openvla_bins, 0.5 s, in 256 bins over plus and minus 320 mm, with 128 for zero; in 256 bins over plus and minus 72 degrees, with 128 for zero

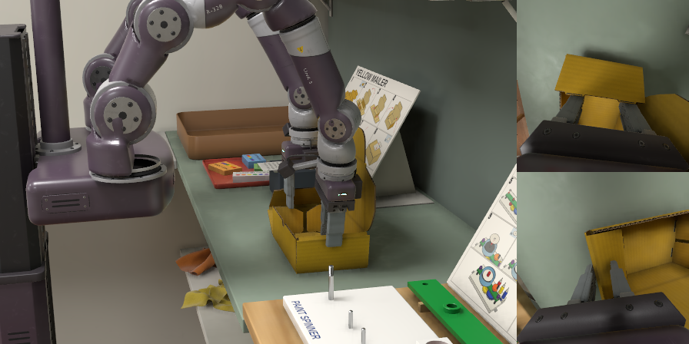R 133 114 1568, -3 90 44, -18 -44 88, 29. L 101 58 1766, 3 96 27, 99 -7 16, 62. Base. Camera 584, -2 -97 -26

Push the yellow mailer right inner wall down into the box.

128 130 129 97 130 122 70 128 128 128 128 128 128 170 128 128 128
